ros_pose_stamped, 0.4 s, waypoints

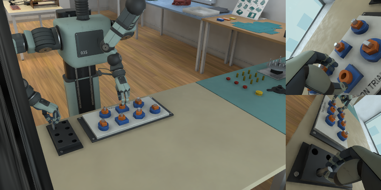R 367 -278 61, 0 0 -100, 46 89 0, 6, tips 12 30 104, 20 48 105, 5 48 105, -8 34 54. L 372 48 73, 0 2 -100, -100 4 0, 38, tips 13 -15 105, 20 -65 105, 5 -65 105, -8 -35 50. Base. Camera 1344 -406 698, -75 44 -49, 50 87 1
right_pose: {position: {x: 0.3666, y: -0.2782, z: 0.0610}, orientation: {x: -0.238, y: -0.971, z: -0.002, w: 0.003}}
right_gripper: {position: 0.0062}
right_thumb: {thumb_x: 0.0124, thumb_y: 0.0295, thumb_z: 0.1041}
right_index: {index_x: 0.0197, index_y: 0.0482, index_z: 0.1054}
right_middle: {middle_x: 0.0054, middle_y: 0.0484, middle_z: 0.1048}
right_ring: {ring_x: -0.0084, ring_y: 0.0342, ring_z: 0.0542}
left_pose: {position: {x: 0.3724, y: 0.0485, z: 0.0729}, orientation: {x: -0.693, y: 0.721, z: 0.005, w: 0.008}}
left_gripper: {position: 0.0375}
left_thumb: {thumb_x: 0.0132, thumb_y: -0.0145, thumb_z: 0.1045}
left_index: {index_x: 0.0203, index_y: -0.0648, index_z: 0.1053}
left_middle: {middle_x: 0.0054, middle_y: -0.0646, middle_z: 0.1050}
left_ring: {ring_x: -0.0084, ring_y: -0.0350, ring_z: 0.0499}
base: {forward: 0.0000, left: 0.0000, turn_left: 0.000}

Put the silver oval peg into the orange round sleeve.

right_pose: {position: {x: 0.3674, y: -0.2776, z: 0.0786}, orientation: {x: -0.238, y: -0.971, z: -0.002, w: 0.002}}
right_gripper: {position: 0.0000}
right_thumb: {thumb_x: 0.0133, thumb_y: 0.0358, thumb_z: 0.1023}
right_index: {index_x: 0.0191, index_y: 0.0448, index_z: 0.1046}
right_middle: {middle_x: 0.0046, middle_y: 0.0460, middle_z: 0.1041}
right_ring: {ring_x: -0.0084, ring_y: 0.0342, ring_z: 0.0510}
left_pose: {position: {x: 0.4040, y: 0.0972, z: 0.1264}, orientation: {x: -0.690, y: 0.724, z: 0.004, w: 0.005}}
left_gripper: {position: 0.0385}
left_thumb: {thumb_x: 0.0124, thumb_y: -0.0138, thumb_z: 0.1045}
left_index: {index_x: 0.0203, index_y: -0.0651, index_z: 0.1053}
left_middle: {middle_x: 0.0053, middle_y: -0.0649, middle_z: 0.1050}
left_ring: {ring_x: -0.0084, ring_y: -0.0342, ring_z: 0.0554}
